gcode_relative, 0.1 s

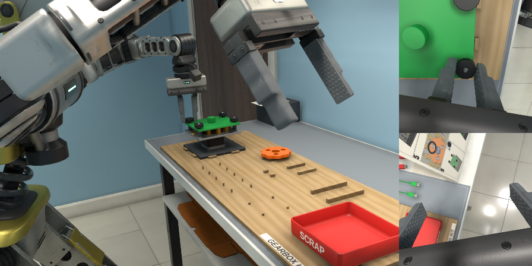R 470 -513 289, 37 -41 -83, -74 -67 0, 110. L 373 251 105, 0 0 -100, -100 -7 0, 24. Base. Camera 328 -906 378, 6 96 -27, 99 -9 -8

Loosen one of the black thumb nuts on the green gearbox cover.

T2 G91 G1 X0.6 Y0.0 Z0.1 A0.0 B0.0 C11.9 S13.9
